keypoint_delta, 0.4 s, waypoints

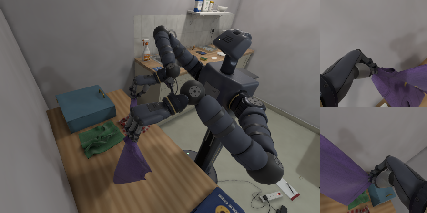R -88 436 621, -42 91 -6, -90 -43 -13, 0, tips 17 38 125, 22 52 126, 5 50 126, -13 47 122, -28 49 109. L -56 367 325, -40 91 -15, 85 42 32, 0, tips 15 -44 125, 23 -54 127, 3 -48 125, -13 -47 122, -27 -49 109. Base. Camera 1690, 5 62 78, 100 -9 0

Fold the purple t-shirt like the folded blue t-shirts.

Rt504545473i496473486m499487493r500500500l500501500 Lt507455473i494531484m502510494r500500500l500499500 B500500614
